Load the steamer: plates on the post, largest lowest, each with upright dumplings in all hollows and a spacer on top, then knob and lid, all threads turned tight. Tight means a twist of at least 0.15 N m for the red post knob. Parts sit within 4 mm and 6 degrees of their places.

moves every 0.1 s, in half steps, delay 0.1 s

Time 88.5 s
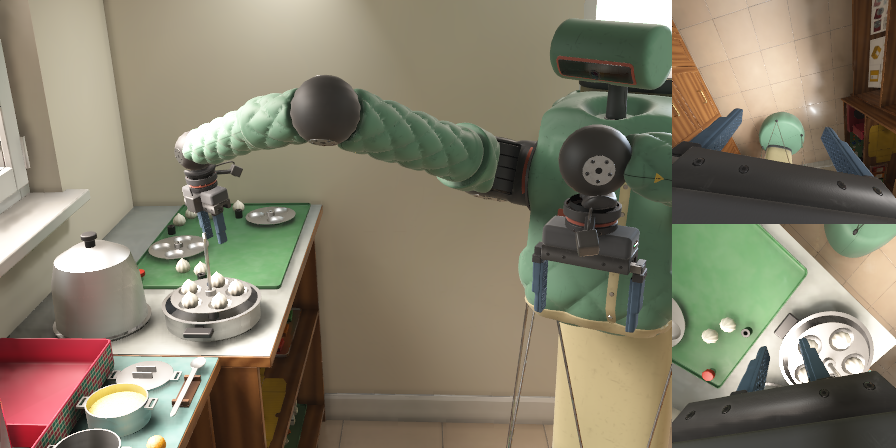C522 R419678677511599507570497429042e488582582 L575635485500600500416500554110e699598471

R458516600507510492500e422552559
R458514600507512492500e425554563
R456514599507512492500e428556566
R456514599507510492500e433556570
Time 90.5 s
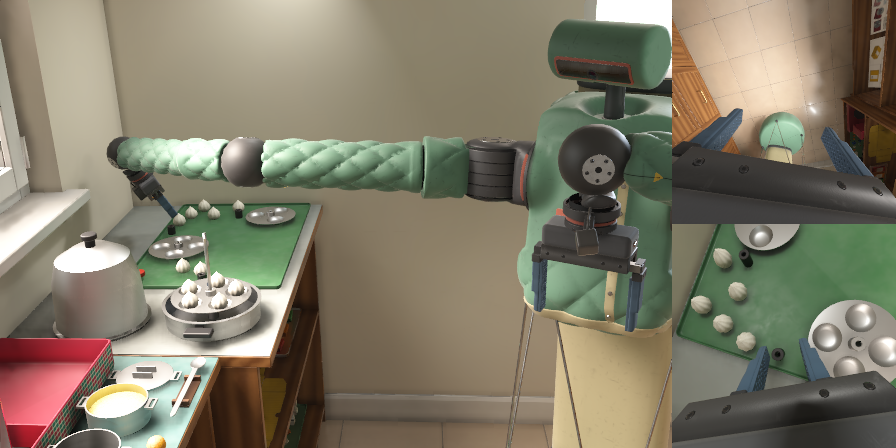C522 R373696773547586519539500408042e445632682 L575635485500600500416500554110e700599471

R497498514502502501500
R500498506
hold
hold
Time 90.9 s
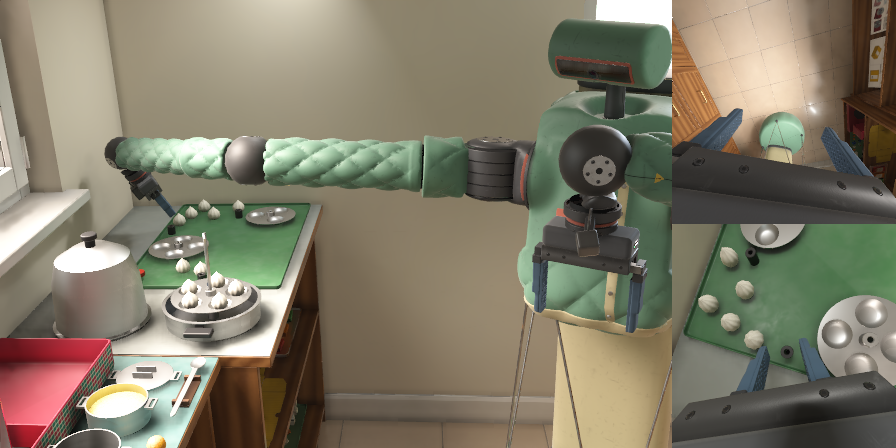C522 R373696774546586519538500407042e446633686 L575635485500600500416500554110e700599471

hold
hold
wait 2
R505494498
hold
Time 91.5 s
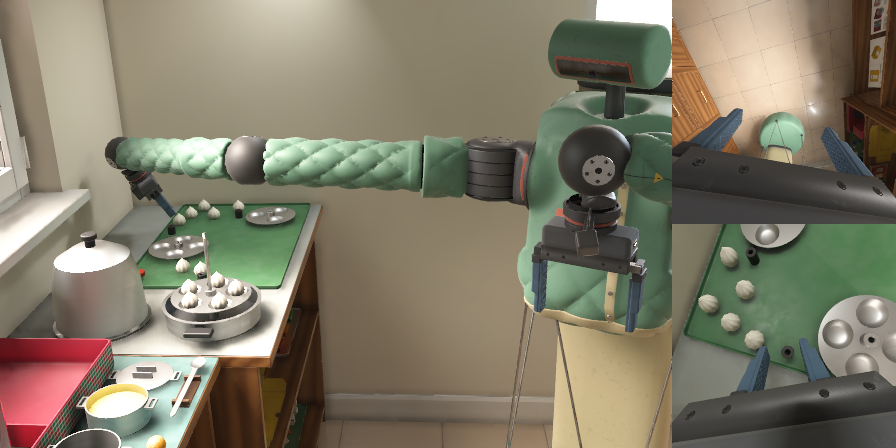C522 R373696774546586519538500407042e445633685 L575635485500600500416500554110e700599471

R505494498
hold
hold
R502504501
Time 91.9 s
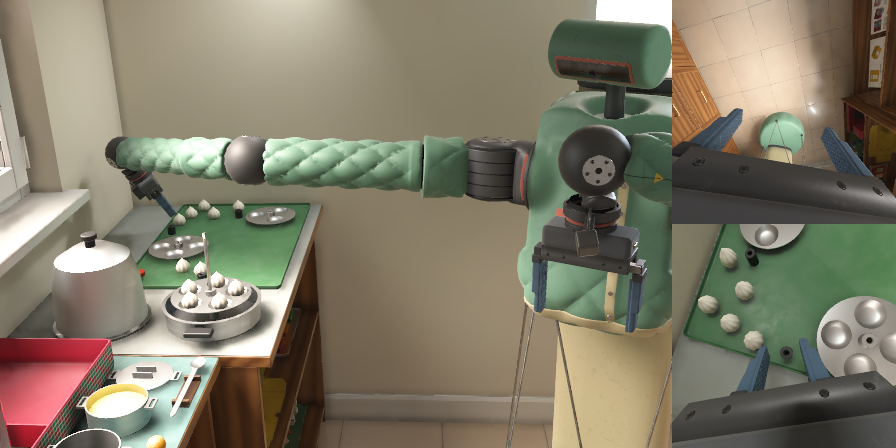C522 R373696774546586519538500407042e445633685 L575635485500600500416500554110e700599471

R502514501
R502530501498500499500
R502540501
R504540501
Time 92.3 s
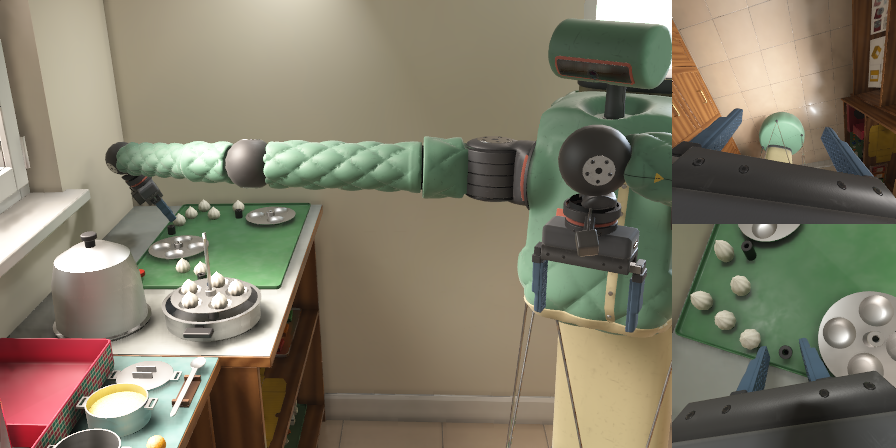C522 R373702774547586519538499407042e446636687 L575635485500600500416500554110e700599471

R503532499
R503520499
R504512500
R504504500
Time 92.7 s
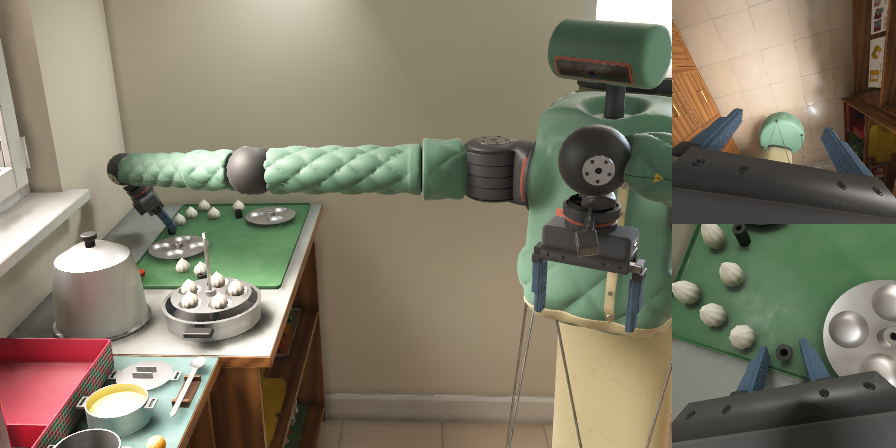C522 R373708774547586519538499407042e446640687 L575635485500600500416500554110e700599471

hold
hold
R504496501500500500460
R504496501500500500460
R503496499500500500460
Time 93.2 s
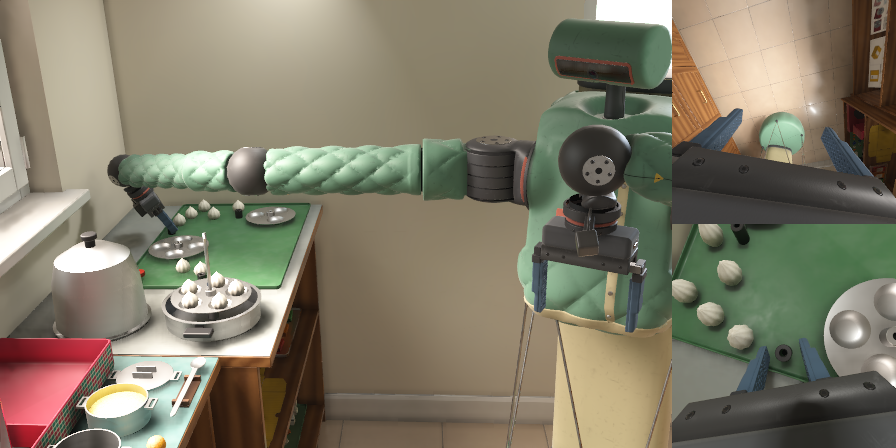C522 R373708774547586519538499407042e446640688 L575635485500600500416500554110e700599471

R503496499499500502466
hold
hold
hold
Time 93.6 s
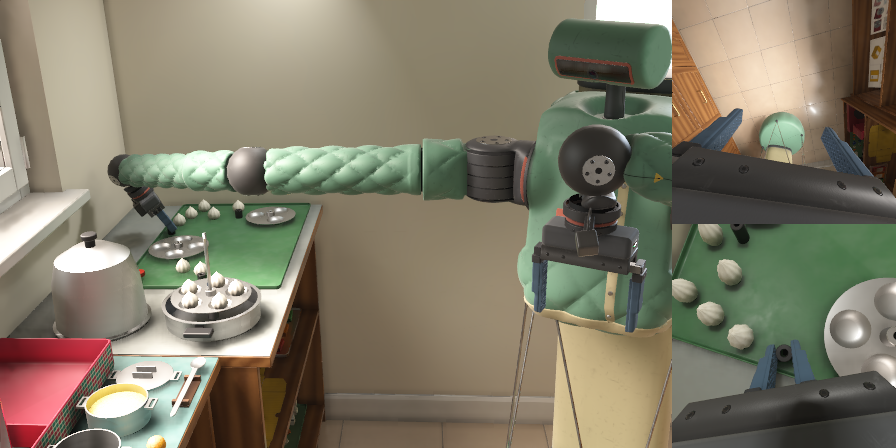C522 R373708774546587518538499407020e446640687 L575635485500600500416500554110e700599471

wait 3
R504484500
R504470500e500490504
R503446499e501478503 Le486498499
R504424495e500470494
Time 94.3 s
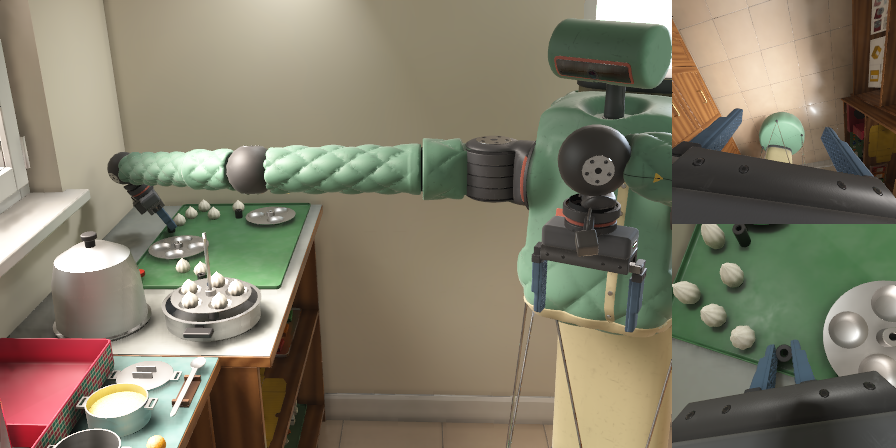C522 R373703774546587518538499407020e446636687 L575635485500600500416500554110e700598471

R512412481e496466468
R517412462e494458444
R525424437e495460410
R533442416e498464387
